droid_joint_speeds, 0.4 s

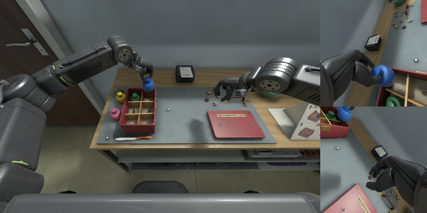R joints 120 76 -121 126 74 -53 36, 468 -260 944, 0 0 -100, 94 34 0, 19, tips 12 24 105, 20 55 106, 6 55 106, -9 34 55, -18 33 50. L joints 83 35 -77 93 74 -63 16, 584 62 947, 1 1 -100, -73 68 0, 13, tips 13 -22 104, 13 -56 105, 5 -38 52, -8 -35 47, -18 -35 43. Torso joints 647. Base. Head 0 52. Camera 128 0 1310, 61 0 -79, 0 -100 0

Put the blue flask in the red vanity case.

[0.00, 0.00, 0.00, 0.00, 0.00, 0.00, 0.00, 0.76, 0.000, 0.000, 0.000, 0.000, 0.000, 0.000, 0.000, 0.000, 0.000, 0.000, 0.000, 0.000, 0.000, 0.000, 0.000, -0.01, 0.03, 0.01, 0.04, 0.00, 0.00, -0.02, 1.00, 0.000, 0.000, 0.000, 0.000, 0.000, 0.000, 0.000, 0.000, 0.000, 0.000, 0.000, 0.000, 0.000, 0.000, 0.000, 0.000, 0.000, 0.000, 0.000, 0.00, 0.00]
